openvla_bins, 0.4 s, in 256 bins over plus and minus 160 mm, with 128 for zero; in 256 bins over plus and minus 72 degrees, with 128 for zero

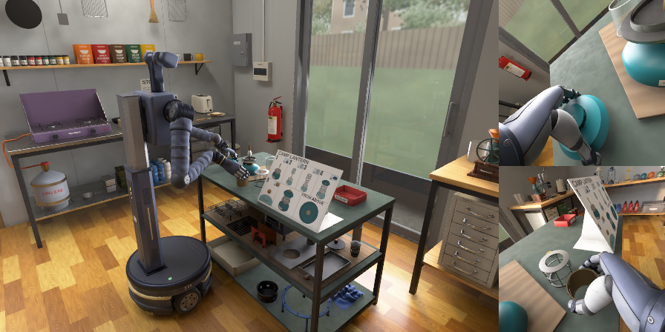R -37 42 1838, 53 51 68, 66 25 -71, 64, tips 15 7 124, 21 85 126, 4 88 125, -12 86 122, -27 83 109. L -134 -17 2186, 1 94 35, -78 22 -58, 96, tips 15 21 118, 21 -109 123, 4 -110 124, -12 -106 121, -28 -103 103. Base. Camera 1503, -1 -94 -35

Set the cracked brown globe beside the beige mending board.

128 138 132 128 128 128 131 128 127 128 127 129 128 128 128 128 129 128 128 128 128 128 128 128 128 128 128 128 255 128 128 128 128 128 128 128 128 128 128 128 128 128 128 128 128 128 128
